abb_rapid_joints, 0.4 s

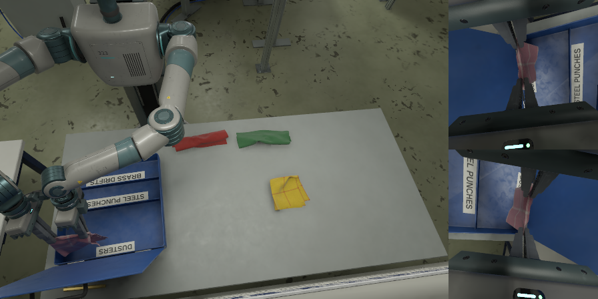R joints 105 41 -107 90 90 -64 -45, 756 -243 1076, 35 12 -93, 93 7 36, 4. L joints 96 -4 -91 64 77 -80 -17, 749 -140 1077, 36 -6 -93, -93 -7 -36, 7. Torso joints 755. Base. Camera 964 276 2045, -45 8 -89, 11 99 4
T_ROB_R: MoveAbsJ [105.3,40.6,-106.9,89.6,90.5,-64.3,-45.3], vmax, fine, tool0;
T_ROB_R: g_MoveTo 4.1;
T_ROB_L: MoveAbsJ [95.8,-4.0,-91.4,63.9,77.4,-79.7,-17.3], vmax, fine, tool0;
T_ROB_L: g_MoveTo 7.3;
Set_torso [755.0];
Set_base [0.0,0.0,0.0];

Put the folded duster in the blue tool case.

T_ROB_R: MoveAbsJ [101.9,39.7,-108.9,88.3,85.4,-57.9,-43.8], vmax, fine, tool0;
T_ROB_R: g_MoveTo 6.1;
T_ROB_L: MoveAbsJ [92.7,-4.5,-94.0,62.3,72.5,-75.2,-17.1], vmax, fine, tool0;
T_ROB_L: g_MoveTo 4.7;
